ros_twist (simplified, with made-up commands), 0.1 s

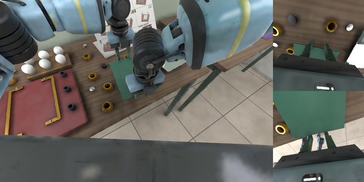R 404 -16 873, 3 0 -100, 41 -91 1, 40. L 622 84 876, -2 0 -100, 42 -91 -1, 40. Base. Camera 204 3 1228, 52 2 -85, 4 -100 0

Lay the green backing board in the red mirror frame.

right_twist: {linear: {x: -0.036, y: 0.079, z: 0.085}, angular: {x: -0.01, y: 0.00, z: -0.40}}
right_gripper: {position: 0.040}
left_twist: {linear: {x: 0.004, y: 0.006, z: 0.086}, angular: {x: 0.02, y: 0.00, z: -0.38}}
left_gripper: {position: 0.040}
cmd_vel: {linear: {x: 0.000, y: 0.000}, angular: {z: 0.00}}
